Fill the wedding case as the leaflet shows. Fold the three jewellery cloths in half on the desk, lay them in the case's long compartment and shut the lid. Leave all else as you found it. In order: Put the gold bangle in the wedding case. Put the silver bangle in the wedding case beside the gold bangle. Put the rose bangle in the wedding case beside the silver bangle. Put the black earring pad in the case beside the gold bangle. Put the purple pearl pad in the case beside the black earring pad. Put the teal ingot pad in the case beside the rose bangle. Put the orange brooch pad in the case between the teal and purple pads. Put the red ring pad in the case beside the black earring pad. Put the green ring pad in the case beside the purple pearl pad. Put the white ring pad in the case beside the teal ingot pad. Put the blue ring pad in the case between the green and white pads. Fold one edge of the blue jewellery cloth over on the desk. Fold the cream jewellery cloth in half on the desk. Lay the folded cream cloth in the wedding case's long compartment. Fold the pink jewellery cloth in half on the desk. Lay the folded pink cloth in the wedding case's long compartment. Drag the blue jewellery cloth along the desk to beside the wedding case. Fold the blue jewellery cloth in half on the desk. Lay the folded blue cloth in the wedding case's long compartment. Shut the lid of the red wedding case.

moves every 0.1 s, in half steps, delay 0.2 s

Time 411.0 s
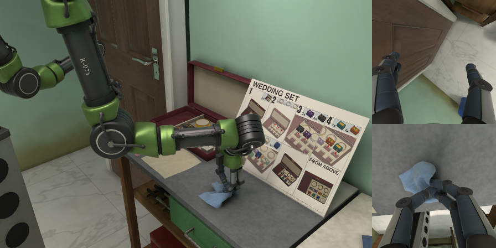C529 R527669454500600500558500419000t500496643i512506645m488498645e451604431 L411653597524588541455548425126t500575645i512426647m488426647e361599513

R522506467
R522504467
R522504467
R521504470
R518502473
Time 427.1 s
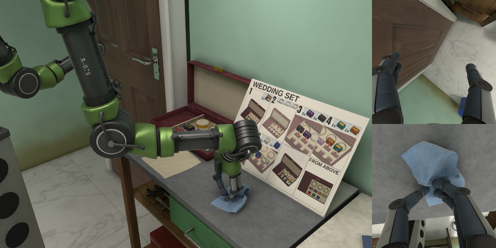C529 R526675455503600496561495421005t500483645i512504647m488505647e451604431 L411653597525588541455548425126t500575645i512426647m488426647e361599513

Rt500512496i500492495m500493496
Rt500516494i500489494m500490495
Rm500491495
Rm500494497
hold
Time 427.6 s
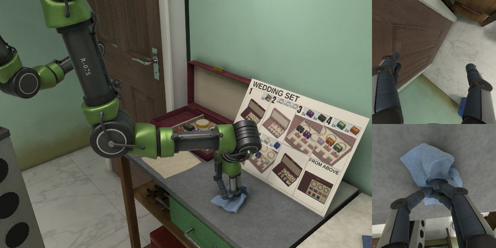C529 R526676455503600496561495421000t500488644i512500646m488497644e451604431 L411653597524588541455548425126t500575645i512426647m488426647e361599513

R499502496
hold
R499504498
hold
hold
hold
hold
R499502496
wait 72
R499498498
R499492498
R500480500
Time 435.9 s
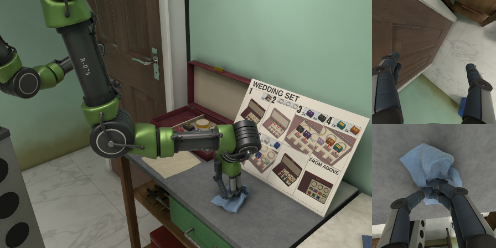C529 R526676455503600496561495421000t500488644i512500646m488496643e451604431 L411653597525588541455548425126t500575645i512426647m488426647e361599513

R498468501
R495456505
R492448510
R488444518497500497500
R481444523495500495500
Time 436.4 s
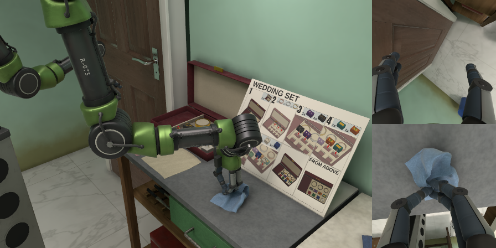C529 R526671455503600495561494421000t500488644i512500646m488496644e450604431 L411653597524588541455548425126t500575645i512426647m488426647e361599513

R477448529493500496500
R475448531493500496500
R476448533492500494500
R476450533492500494500
R474452534495500495500
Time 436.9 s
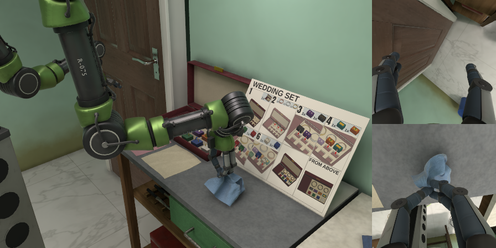C529 R522658461507599491561489421000t500488644i512500646m488496644e446604431 L411653597524588541455548425126t500575645i512426647m488426647e361599513

R474452534495500495500t500511495
R472454536495500497500
R471458539497500497500
R469460541498500499500
R469462541
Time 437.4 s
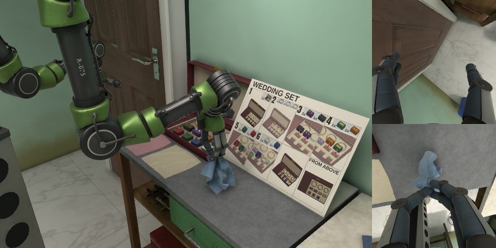C529 R517648468510598486560483422000t500489644i512500646m488496644e443605431 L411653597524588541455548425126t500575645i512426647m488426647e361599513

R468462543
R468464543499500498500
R467464542
R469466539498500499500
R474470534
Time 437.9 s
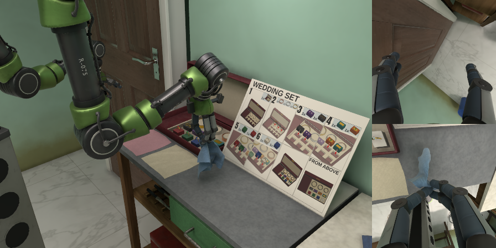C529 R510639479512598484560480422000t500489644i512501646m488496644e443605431 L411653597524588541455548425126t500575645i512426647m488426647e361599513

R479474530
R485482521
R489488513
hold
hold
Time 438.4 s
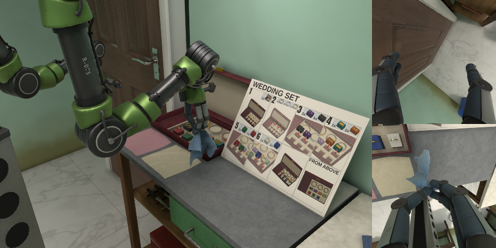C529 R505634486512598483560479423000t500489643i512501646m488496644e444604433 L411653597524588541455548425126t500575645i512426647m488426647e361599513

hold
hold
hold
hold
hold
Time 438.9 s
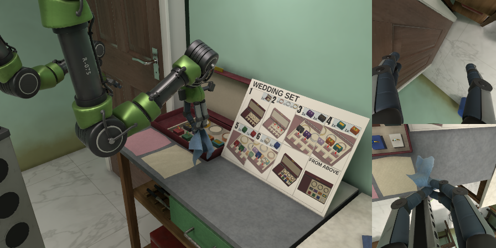C529 R505633486512598483560479423000t500489643i512501646m488496644e444604433 L411653597524588541455548425126t500575645i512426647m488426647e361599513

hold
hold
hold
hold
hold
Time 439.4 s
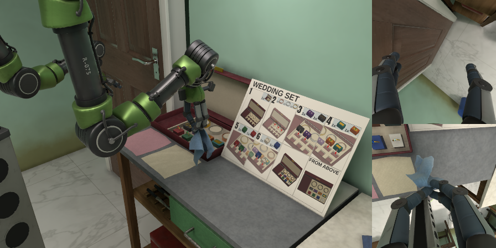C529 R505633486512598483560479423000t500489643i512501646m488496644e444604433 L411653597524588541455548425126t500575645i512426647m488426647e361599513

hold
hold
hold
hold
hold
